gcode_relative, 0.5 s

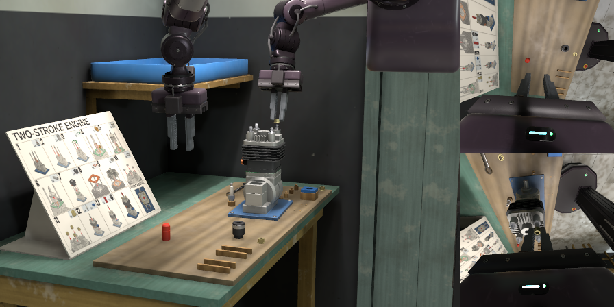R 417 -263 256, -2 34 -94, -100 -5 0, 12. L 521 117 233, 1 -11 -99, -100 -5 0, 26. Base. Camera -92 1473 475, 34 -92 -17, -94 -35 0

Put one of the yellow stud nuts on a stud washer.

T1 G91 G1 X-0.1 Y0.1 Z-9.2 A0.2 B-0.4 C0.0 S0.0
